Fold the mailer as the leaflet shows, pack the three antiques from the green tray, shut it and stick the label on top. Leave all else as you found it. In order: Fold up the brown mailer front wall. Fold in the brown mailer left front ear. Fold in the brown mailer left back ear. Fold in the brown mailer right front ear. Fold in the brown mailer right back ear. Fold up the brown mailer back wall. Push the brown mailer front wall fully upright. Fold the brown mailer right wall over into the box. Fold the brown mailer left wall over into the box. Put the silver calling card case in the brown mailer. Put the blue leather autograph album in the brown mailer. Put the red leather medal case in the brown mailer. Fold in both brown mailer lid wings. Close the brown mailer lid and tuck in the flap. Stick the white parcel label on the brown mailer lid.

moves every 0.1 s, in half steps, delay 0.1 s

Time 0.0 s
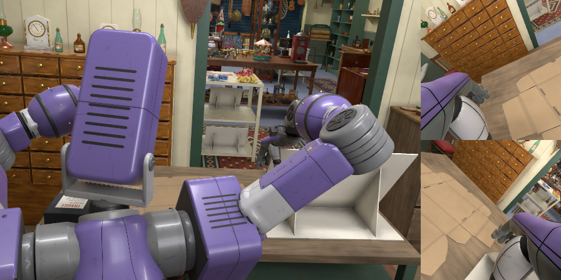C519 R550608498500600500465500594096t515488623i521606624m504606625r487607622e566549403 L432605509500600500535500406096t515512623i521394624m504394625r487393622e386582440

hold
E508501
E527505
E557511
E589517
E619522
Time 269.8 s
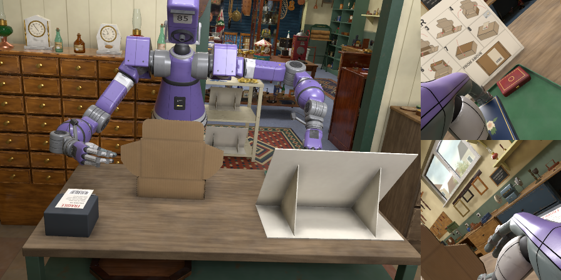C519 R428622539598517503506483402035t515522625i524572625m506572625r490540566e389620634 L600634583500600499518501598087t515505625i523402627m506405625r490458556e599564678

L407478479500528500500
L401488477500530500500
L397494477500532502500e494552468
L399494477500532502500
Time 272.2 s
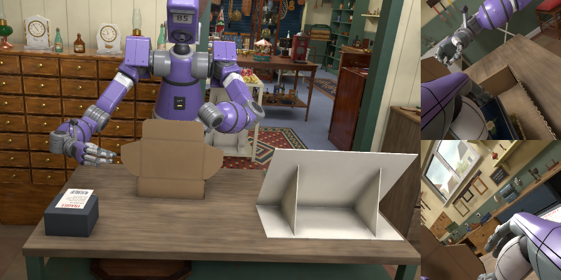C519 R428622539598517503506483402035t515522625i524572625m506572625r490540566e389620634 L480639557498600500599502512087t515505625i523402627m506405625r490458556e546602616

L500554498
L500536500
L502518500
hold
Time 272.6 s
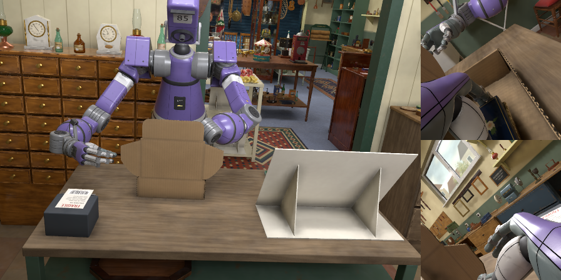C519 R428622539598517503506483402035t515522625i524572625m506572625r490540566e389620634 L480649556498600500599502512087t515505625i523402627m506405625r490458556e544605617

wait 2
Lt500492501i500502500m500505500
Lt499500500i500499500m500500501
Lt500501500m500499500
Lt500501500i500498499m500498500
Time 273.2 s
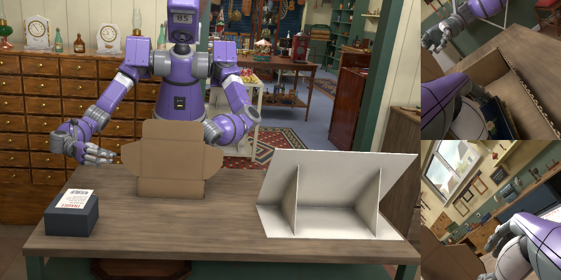C519 R428622539598517503506483402035t515522625i524572625m506572625r490540566e389620634 L480649556498600500599502512089t515507624i523402627m506404626r490458556e544605617

Lt500501500m500498500
Lt500502500m500497500
Lt500504499i500496499m500491500r500501504
Li500493498r500501505
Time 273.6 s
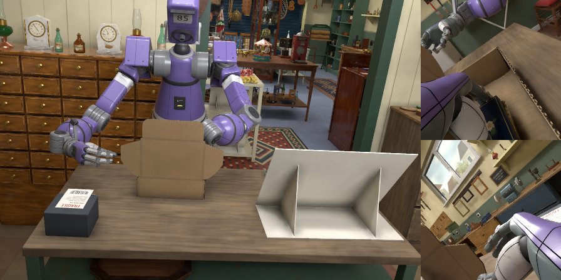C519 R428622539598517503506483402035t515522625i524572625m506572625r490540566e389620634 L480649556498600500599502512093t515510624i523402627m506401626r490458556e544605617

Lt501503499i501491497r500501505
Lt500501500i500495499r500501505
Lr500501505
hold
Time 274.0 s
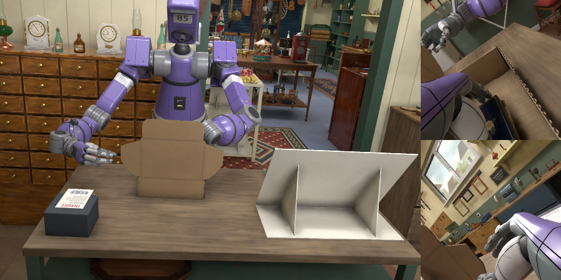C519 R428622539598517503506483402035t515522625i524572625m506572625r490540566e389620634 L480650556498600500599502512096t515513623i524395624m506394626r490459563e544606618

hold
hold
L500462500t500495502i500507502m500503500
L500424502t500490502i500509502m500508500e519468487
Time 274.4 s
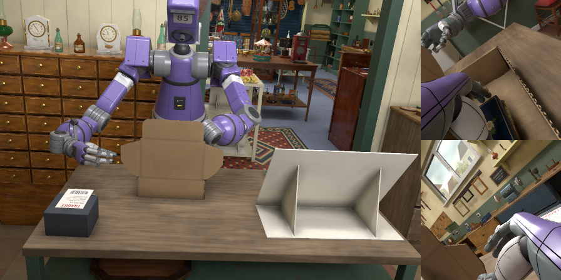C519 R428622539598517503506483402035t515522625i524572625m506572625r490540566e389620634 L480647556498600500599502512096t515512623i523395624m506394626r490460566e545605617

L508400508500498500500t500488501i500508501m500511499
L519406515500492500500t500495500i500505500m500509500
L551436517500480500500t500497500i500503500
L583468514502468500500t500498500i500501500
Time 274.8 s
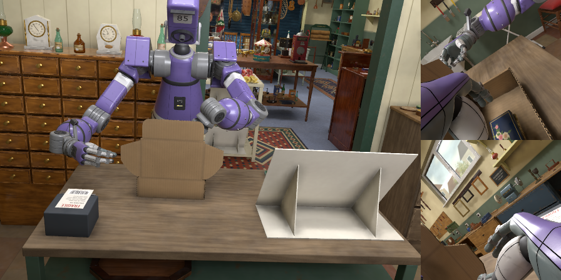C519 R428622539598517503506483402035t515522625i524572625m506572625r490540566e389620634 L485628559498600499598502519082t515502624i523405626m506405625r490460566e553598617

L601488513502462500500t500492501i500503501m500504500r500500499
L601494513500462500500t500499500i500499500m500501500r499500500
L601496513500462500500t500494500i500503500m500504499r500500499
L602496511502462500500t500503499i500500499m500499500r500500501
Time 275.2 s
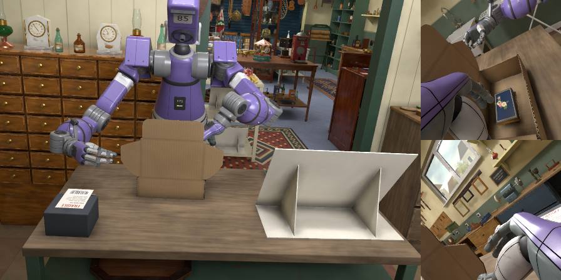C519 R428622539598517503506483402035t515522625i524572625m506572625r490540566e389620634 L507626562498600499589502546076t515497625i523406626m506408625r490460565e570598629

L600496507502462500500
L602498503500462500500
L602500499500462500500m500499500e549478555
L602502495500462500500
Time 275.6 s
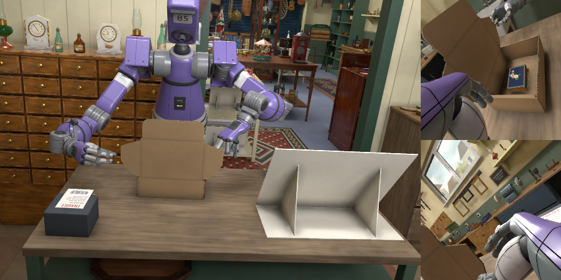C519 R428622539598517503506483402035t515522625i524572625m506572625r490540566e389620634 L529626563498600499572502569078t515499624i523406625m506407625r490460566e582595641

L600502493500462500500
L600504493500462498500
L603504491500462498500
L600504493500462500500
